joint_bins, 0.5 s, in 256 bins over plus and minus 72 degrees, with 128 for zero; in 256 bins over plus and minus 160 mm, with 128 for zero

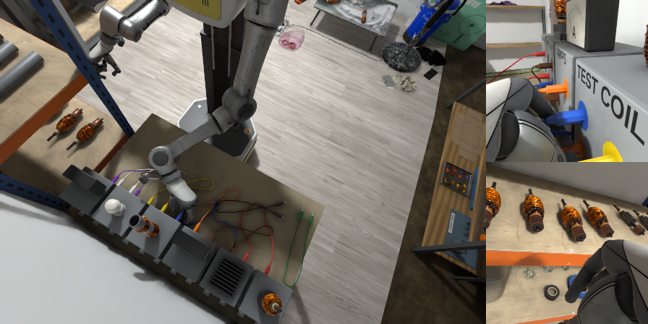R joints -34 11 -12 134 -12 -65 49, 326 -330 847, 12 17 -98, 82 -57 0, 13, tips 16 30 122, 18 72 124, 7 47 80, -11 44 71. L joints 21 7 -28 66 -45 -83 139, 679 282 830, 60 20 -78, 5 -98 -21, 0, tips 18 -39 122, 19 -60 123, 7 -48 68, -11 -47 60. Torso joints 840. Base. Camera 739 484 1720, -38 -13 -92, -49 87 8

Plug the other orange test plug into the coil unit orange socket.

128 128 128 128 128 128 128 34 128 128 128 128 128 128 128 128 128 128 128 128 126 128 128 131 127 127 127 39 124 158 139 122 99 141 128 129 136 128 130 136 128 128 128 128
